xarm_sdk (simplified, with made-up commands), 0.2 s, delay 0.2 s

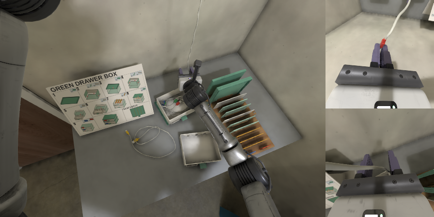R 672 46 232, 87 38 -32, 40 -92 0, 41. L 691 66 679, 34 -20 -92, -41 85 -34, 5. Base. Head 17 66. Camera 217 18 803, 39 12 -91, 30 -95 0
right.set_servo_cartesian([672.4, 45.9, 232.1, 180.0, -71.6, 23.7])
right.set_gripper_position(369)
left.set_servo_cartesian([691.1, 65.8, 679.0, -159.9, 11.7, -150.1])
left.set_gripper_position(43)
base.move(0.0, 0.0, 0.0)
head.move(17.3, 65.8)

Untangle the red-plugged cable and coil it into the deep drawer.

right.set_servo_cartesian([672.4, 45.9, 233.1, 180.0, -71.7, 23.7])
right.set_gripper_position(7)
left.set_servo_cartesian([691.1, 65.8, 679.1, -159.9, 11.7, -150.1])
left.set_gripper_position(0)
base.move(0.1, -0.1, 0.0)
